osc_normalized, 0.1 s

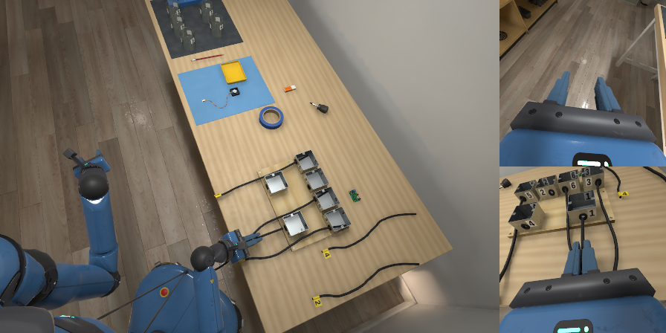R 464 -134 66, 72 -48 -50, -56 -83 -1, 7. L 378 506 161, 35 74 -57, 91 -42 0, 48. Base. Camera 278 -146 1048, 38 17 -91, 51 -86 6

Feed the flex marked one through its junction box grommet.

[0.000, 0.000, 0.000, 0.000, 0.000, 0.000, 1.00, 0.000, 0.000, 0.000, 0.000, 0.000, 0.000, -0.03, 0.000, 0.000, 0.000]
